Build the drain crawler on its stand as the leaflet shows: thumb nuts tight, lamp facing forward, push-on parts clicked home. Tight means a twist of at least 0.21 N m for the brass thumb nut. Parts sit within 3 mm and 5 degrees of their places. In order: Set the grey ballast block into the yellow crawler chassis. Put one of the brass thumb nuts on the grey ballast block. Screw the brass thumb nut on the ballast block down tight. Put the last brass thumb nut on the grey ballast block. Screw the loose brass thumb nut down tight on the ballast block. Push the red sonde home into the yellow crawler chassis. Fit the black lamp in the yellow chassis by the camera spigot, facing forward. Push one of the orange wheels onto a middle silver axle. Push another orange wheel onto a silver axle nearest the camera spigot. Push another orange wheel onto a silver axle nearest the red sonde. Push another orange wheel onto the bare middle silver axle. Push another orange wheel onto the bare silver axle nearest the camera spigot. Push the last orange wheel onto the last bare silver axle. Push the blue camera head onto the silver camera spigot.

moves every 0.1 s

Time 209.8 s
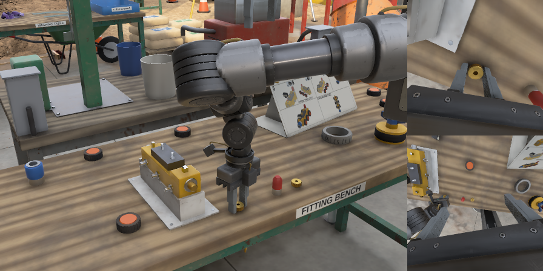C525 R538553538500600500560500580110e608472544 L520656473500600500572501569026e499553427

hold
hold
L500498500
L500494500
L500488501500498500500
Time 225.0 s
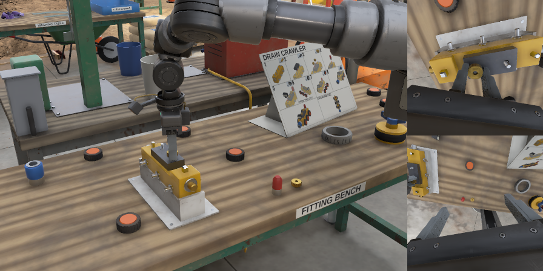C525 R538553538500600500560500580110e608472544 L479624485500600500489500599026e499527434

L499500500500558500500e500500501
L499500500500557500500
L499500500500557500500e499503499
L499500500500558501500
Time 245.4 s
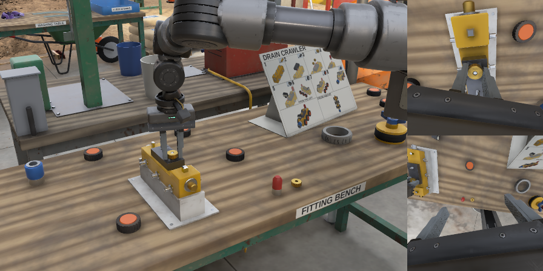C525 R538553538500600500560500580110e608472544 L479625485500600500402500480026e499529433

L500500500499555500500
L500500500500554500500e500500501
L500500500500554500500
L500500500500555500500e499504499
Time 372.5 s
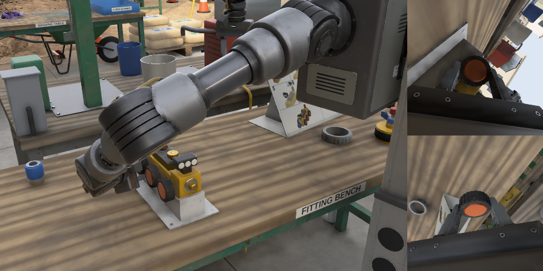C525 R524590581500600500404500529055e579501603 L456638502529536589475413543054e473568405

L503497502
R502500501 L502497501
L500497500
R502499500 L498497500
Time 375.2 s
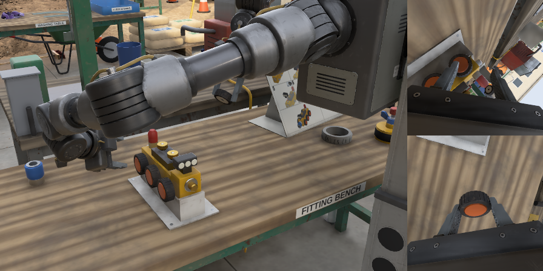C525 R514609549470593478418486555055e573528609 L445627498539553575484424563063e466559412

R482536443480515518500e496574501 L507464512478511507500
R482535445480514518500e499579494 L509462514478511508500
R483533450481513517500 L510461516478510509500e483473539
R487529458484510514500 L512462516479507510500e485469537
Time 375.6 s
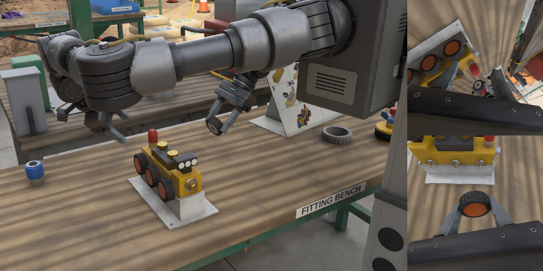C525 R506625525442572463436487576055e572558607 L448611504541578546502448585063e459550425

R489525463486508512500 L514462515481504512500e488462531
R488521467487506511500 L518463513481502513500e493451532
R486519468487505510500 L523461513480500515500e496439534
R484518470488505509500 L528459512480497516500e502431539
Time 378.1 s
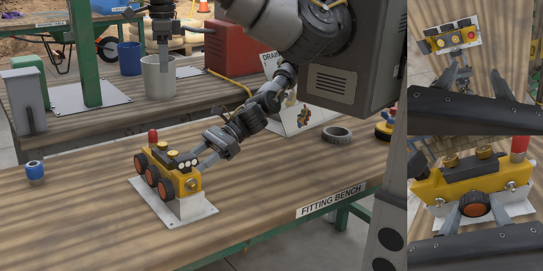C525 R489639499422542455450500587055e575595585 L474576518500600500493500600063e465496458

R496499497
R496499497
R495500497
R495500497
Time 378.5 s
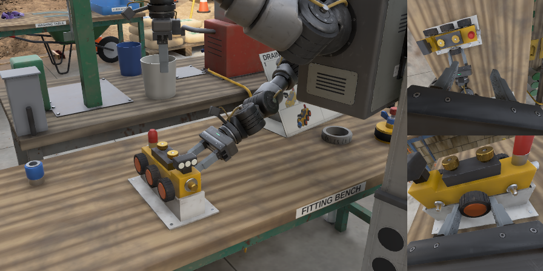C525 R487639497422542455450500587055e574595583 L474576518500600500493500600063e465496458

R495500497
R496499497
R496499497
R496499497
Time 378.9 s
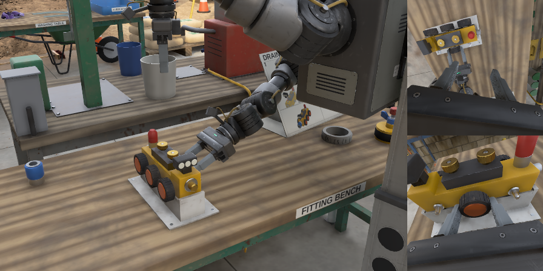C525 R486639496422543455450500587055e573594582 L474576518500600500493500600063e465496458

R495499497
R493499496
R491499495
R489499494e493497492
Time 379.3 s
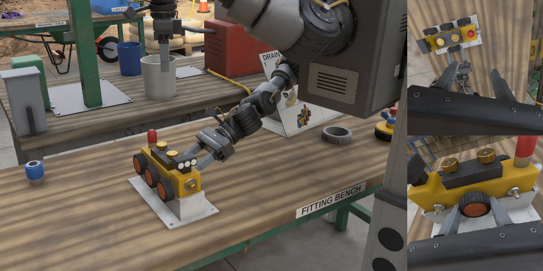C525 R485639496422543455450500586055e573594581 L474576518499600500494500600063e465496458

R488499493 L498501499
R487499493
R486499492
R484499491
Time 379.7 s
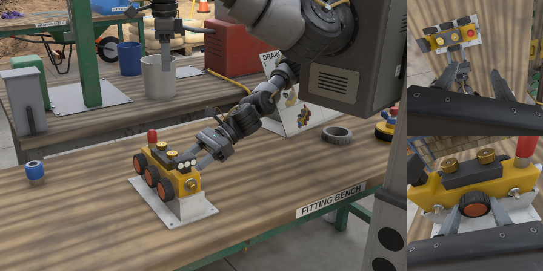C525 R485639496422543455450500586055e572593580 L475576519499600500494500600063e465496459

R497501498500500500500
R497500498
hold
hold
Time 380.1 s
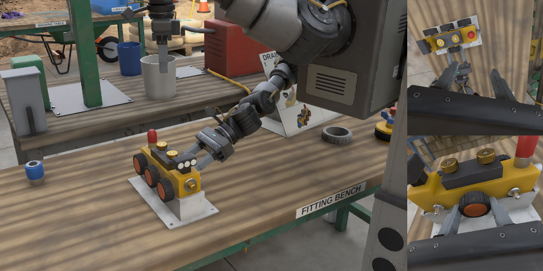C525 R485639496422543455450500586055e572594581 L474576518500600500493500600063e465496458

R497500498
L499500500
R498499499499500501500
R500499500
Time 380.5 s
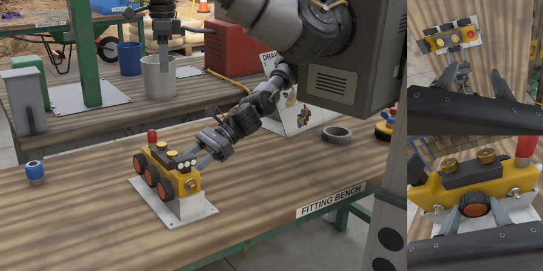C525 R485639496422543455450500587055e572594581 L474576518500600500493500600063e465496459

R502499501
hold
L501500500
hold
hold
R501499500500500500500
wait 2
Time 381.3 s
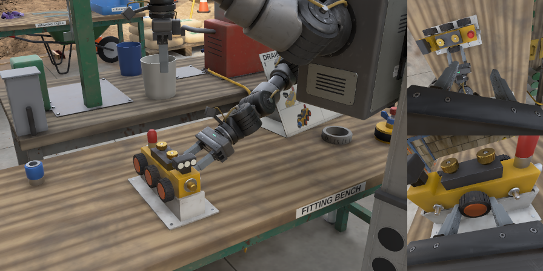C525 R485639496422543455450500587055e572594581 L474576518500600500493500600063e465496459

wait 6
R500500500500500500510
R500500500500500500508
hold
hold
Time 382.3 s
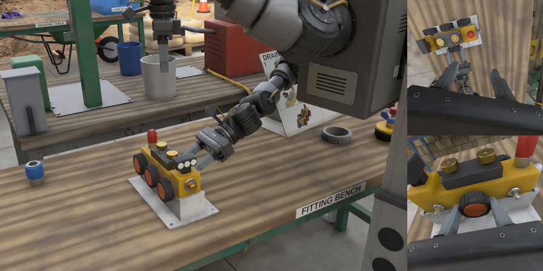C525 R485639496422543455450500587055e572594581 L474576518500600500493500600063e465496459

hold
hold
hold
hold
R502499501
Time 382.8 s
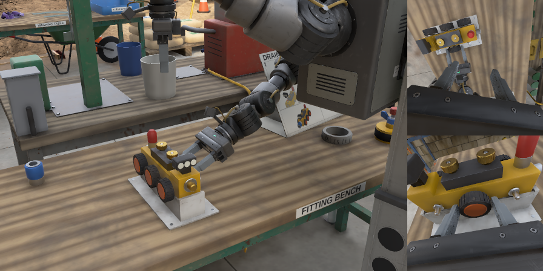C525 R485639496422543455450500587063e572594581 L474576518500600500493500600063e465496459

R506499503500500501500
R511499507499500501500
R519499511497500498500
R528496516494500495525e517500527
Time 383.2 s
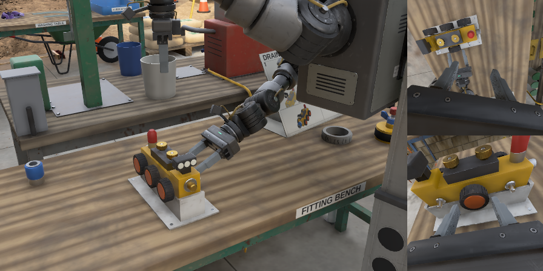C525 R489638499422543454450501587063e575595585 L474576518500600500493500600063e465496459

R537492523489500490500e523496538
R545488530484501485500e529491547
R551484534481501481500e534486551
R554482535479501478500e537480551
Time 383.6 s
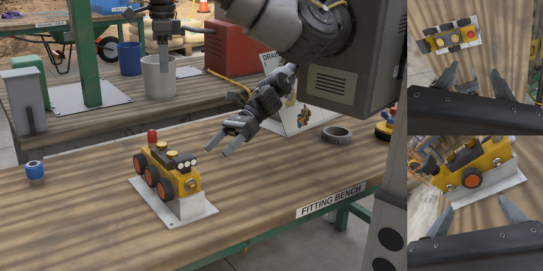C525 R509633511432548445455532583088e586592603 L474576518500600500493500600063e465496459

R555482536479500476500e539476549
R555484535479500475500e540475545
R554486534481501476500e541475540
R553489533484501477500e542475535
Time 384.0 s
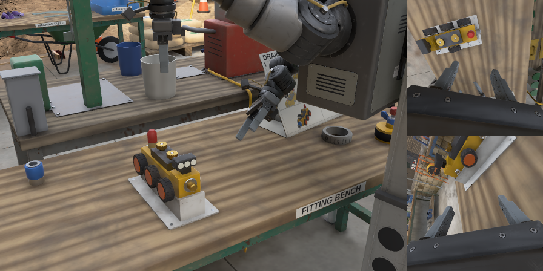C525 R528627524445551433470562572088e602583621 L474577518500600500493500600063e465496459

R555490534485502476500e546475531
R557492535485502475500e549475528
R558493536486502475500e552475525
R559495538488502475500e553474521
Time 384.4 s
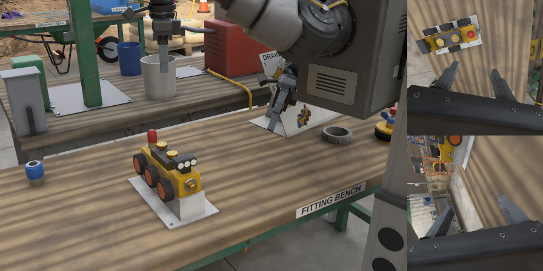C525 R553624540462552424500583556088e622573633 L474577518500600500493500600063e465496459

R559496539489503475500e554474516
R559498540490503475500
R560499540492504475500
R560500541494504475500
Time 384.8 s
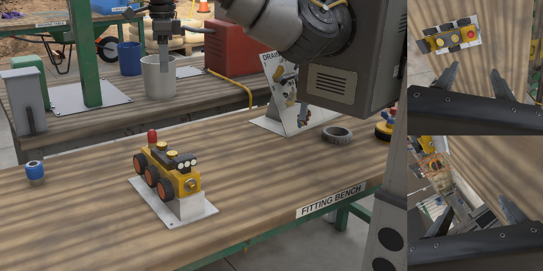C525 R577623556475553419531583545088e644563638 L474576518500600500493500600063e465496459

R560502542495505475500e548474501
R560504543497506476500
R559505543499507477500
R558506543500507477500
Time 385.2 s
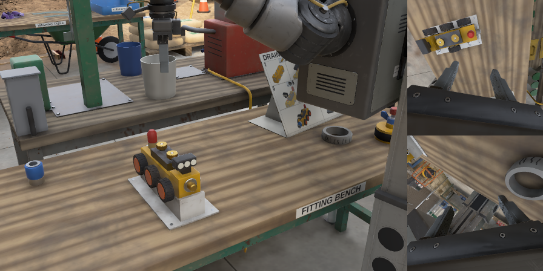C525 R600624573486557419560570538088e664554637 L474576518500600500493500600063e465496459

R557507544501508478500
R555509544502509479500
R554510545504510479500e526485491
R554511545505511480500
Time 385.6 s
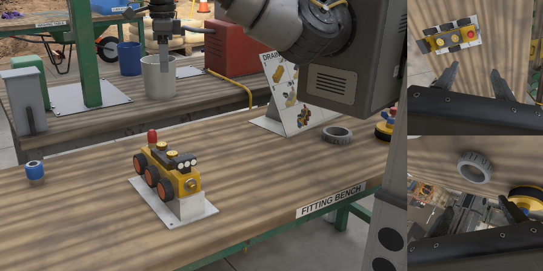C525 R622628591492563423582548531088e678548634 L474576518500600500493500600063e465496459

R552512545506512481500
R551513544507513482500
R548512543508513484500
R546513543508513485500
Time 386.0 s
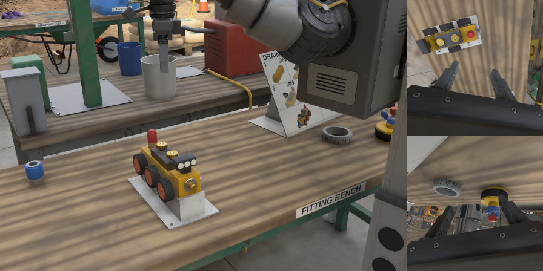C525 R642633609494571430595526518088e687546630 L474576518500600500493500600063e465496459

R547514544509515485500
R548515545510516485500
R549515546510518485500
R549515547511519487500e508497495
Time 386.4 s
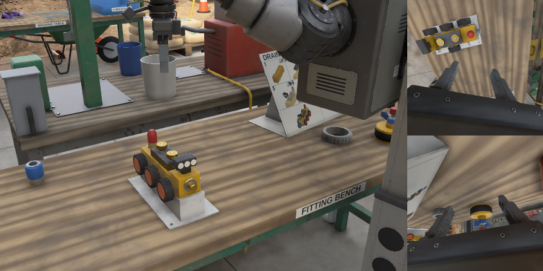C525 R661638627493581441600506496088e693546627 L474576518500600500493500600063e465496459

R550514547511518489500e507498496 Le500500500
R549512545511516492500
R546509541510513495500
R538505534508510498500
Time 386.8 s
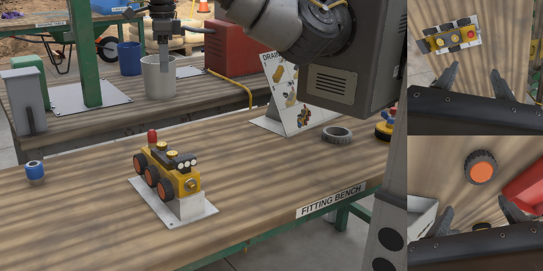C525 R677642642490588453597499477088e695546625 L474576518500600500493500600063e465496459

R527503524506506500500
R517502515505503500500
R508501508
hold
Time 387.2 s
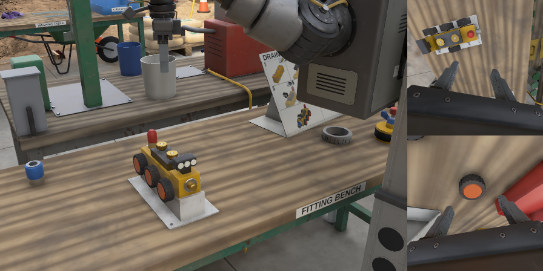C525 R685643649488591460596500472088e695547625 L474576518500600500493500600063e465496459

R500500501500500500500
hold
hold
hold
R500499499
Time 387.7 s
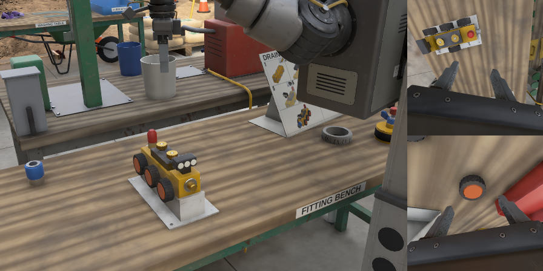C525 R685644649488591459596501472088e695547625 L474576518500600500493500600063e465496459

R500500499
R500504500
R500510501
R500516501500500499500
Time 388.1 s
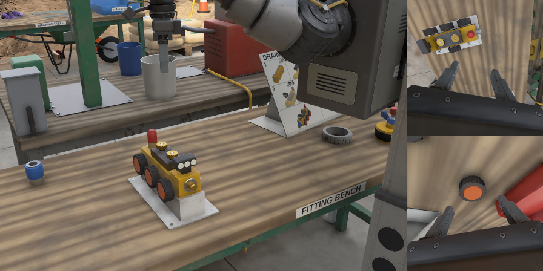C525 R685645649488591460596500472088e694548626 L474576518500600500493500600063e465496459

R500520501
R500520501
R500517500
R499512500
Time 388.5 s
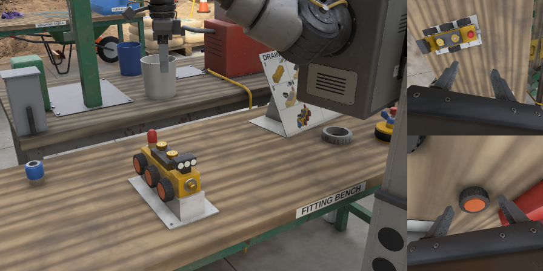C525 R685653650488591459596500472088e690552627 L474576518500600500493500600063e465496459

R500506500
R500502500
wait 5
R499500500
hold
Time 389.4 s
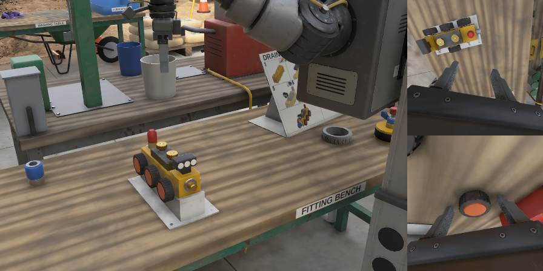C525 R685655650488591459596500472088e690552628 L474576518500600500493500600063e465496459

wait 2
R500500499500500500460
R500500499500500500460
R500500500500500500460
R500500500500500500460
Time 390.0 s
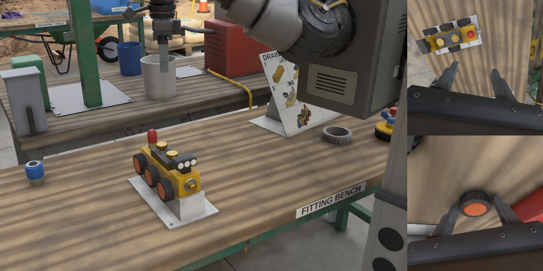C525 R685655650488591459596500472063e690552628 L474576518500600500493500600063e465496459

R500500500500500500460
R500499500500500500490
R500498500500500500490
R500495500500500500490
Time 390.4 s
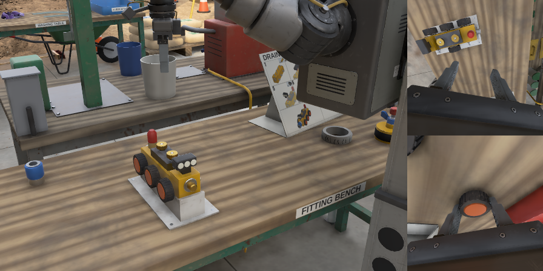C525 R685655650488591459596500472054e690552628 L474576518500600500493500600063e465496459

R499490499
R497483498500499501500
R493477496498498502500
R482473491497495504500
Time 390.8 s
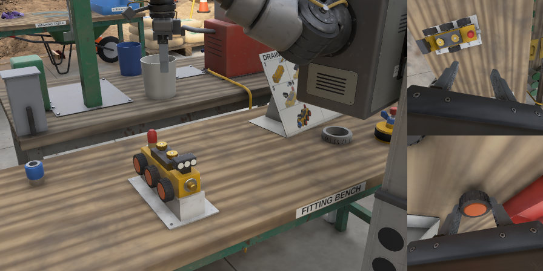C525 R684648649488590459596501473054e692549626 L474576518500600500493500600063e465496459

R471474486495493506500
R461479479494491508500
R454484472493490510500
R448487466493489512500
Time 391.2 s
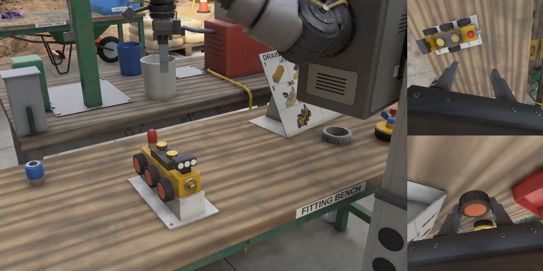C525 R669640641484586451598509484054e694546625 L474576518500600500493500600063e465496459

R445488461493489513500
R445489458493489514500
R446490456494489514500
R448491456494490514500e497500502
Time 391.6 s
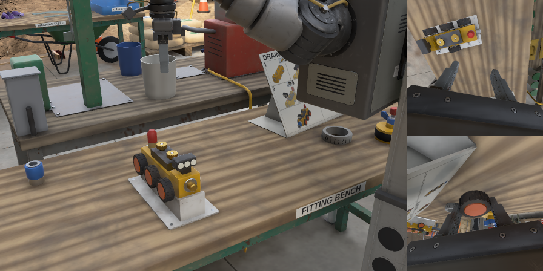C525 R650636627479579442597524497054e695547625 L474576518500600500493500600063e465496459

R450491457494491514500e494500505
R450490456494491515500
R450491454495492515500
R451491454496492515500
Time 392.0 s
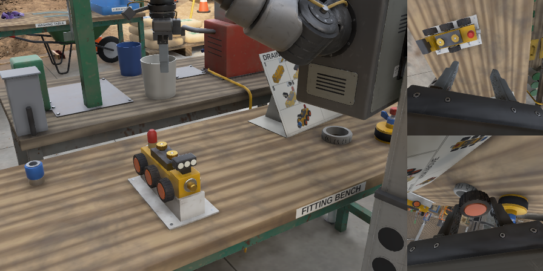C525 R628632607473568432589544508054e692548627 L474576518500600500493500600063e465496459

R452492455496493515500
R451492454497493515500
R449493452497494516500e478511510
R448493450498494517500e472513512
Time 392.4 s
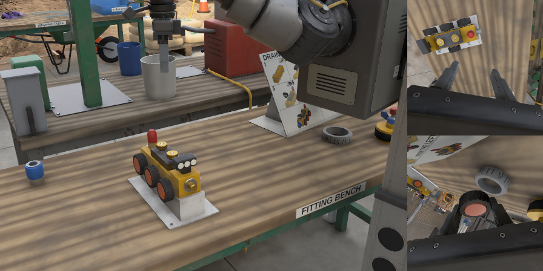C525 R608629588467559426577562515054e685552630 L474576518500600500493500600063e465496459

R448493450498494517500
R450494452498495517500
R451495453499495517500
R451496452500496518500e457529506
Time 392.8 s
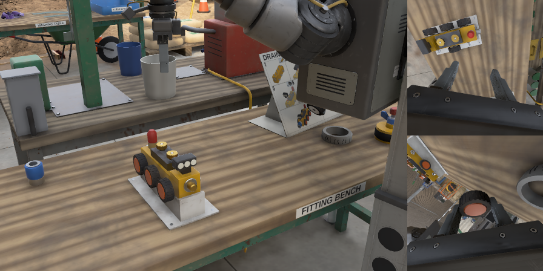C525 R588627569461550422560578520054e670560635 L474576518500600500493500600063e465496459

R449497450500496518500e452532504
R449498450501496518500e448534500
R450499451502497518500e447535495
R451500452502497518500e448536491
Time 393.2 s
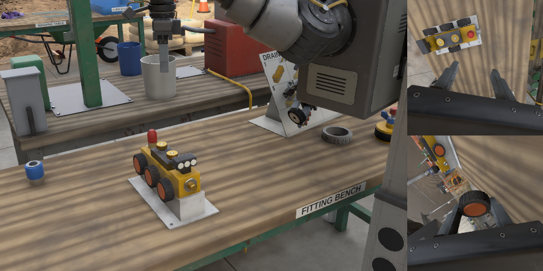C525 R571626551456542420541588524054e650573635 L474576518500600500493500600063e465496459

R452502453502498517500e449537486
R452503452503498518500e448538480
R452504452503498518500e448537475
R453505453504499517500e451535471
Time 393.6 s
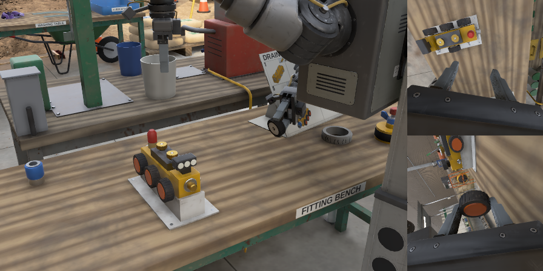C525 R552626532450533420517594528054e629587628 L474576518500600500493500600063e465496459

R454506455504499517500e454533468
R454508454505499517500e455531463
R453510453505500517500e456530459
R453512452505500516500e457527455
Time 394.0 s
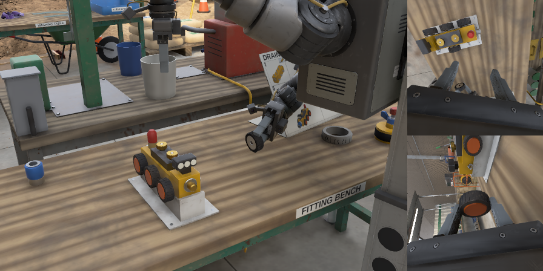C525 R531630512444524421491593535054e610599613 L474576518500600500493500600063e465496459

R454514453505500514500e459523453
R456514455505500511500e461518453
R458514458504501508500e464512454
R460513462504501505500
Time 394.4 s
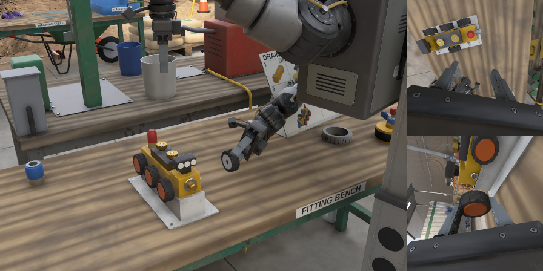C525 R514635493441520422476588540054e595607595 L474576518500600500493500600063e465496459

R463510468
R470507475502501500500
R478503483501501500500
R486501491
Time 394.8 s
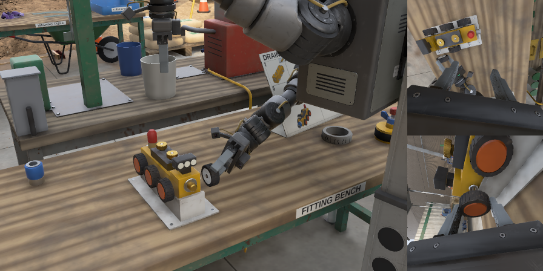C525 R501638483440521423475587543054e585608581 L474576518500600500493500600063e465496459

R493501495
R497500498
hold
hold
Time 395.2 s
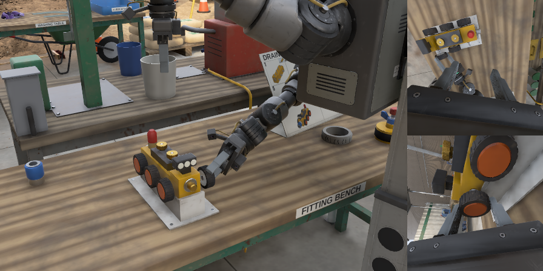C525 R499638482440521423475587543054e584607579 L474576518500600500493500600063e465496459

hold
R499500500
R498501499
R497501498
R496500497
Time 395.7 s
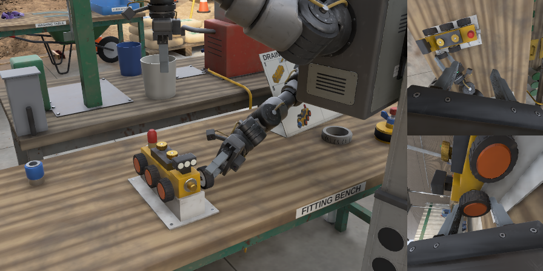C525 R499638481440521423475587543054e583607578 L474576518500600500493500600063e465496459

R495500497
R495499497
R495500497
R495500497e494497496
